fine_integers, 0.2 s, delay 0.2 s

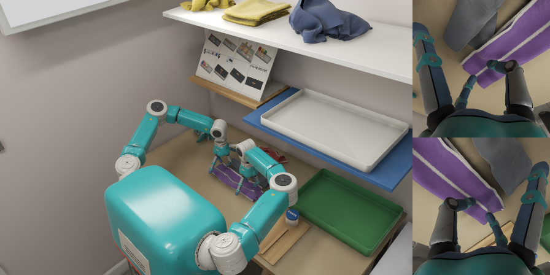R 503 28 55, 11 0 -99, 0 -100 0, 29, tips 0 -22 123, 92 0 112, 0 21 123, -92 0 113. L 518 211 61, 9 0 -100, 0 -100 0, 30, tips 0 22 123, 94 0 110, 0 -21 123, -94 0 110. Base. Camera -340 -722 1153, 51 62 -59, 73 -68 -8
50331,2775,5498,-31370,-58,-1658,2941,0,-2185,12302,9201,0,11221,0,2096,12308,-9156,0,11262,51823,21140,6060,31376,51,1341,2971,0,2198,12313,9422,0,11042,0,-2113,12322,-9408,0,11030,0,0,0

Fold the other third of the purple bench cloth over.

48300,2718,8228,-31366,-50,-1653,3022,0,-2192,12342,9604,0,10827,0,2209,12367,-9565,0,10882,49764,21128,8802,31368,54,1345,3077,0,2184,12312,9672,0,10886,0,-2292,12346,-9613,0,10837,-5,0,0
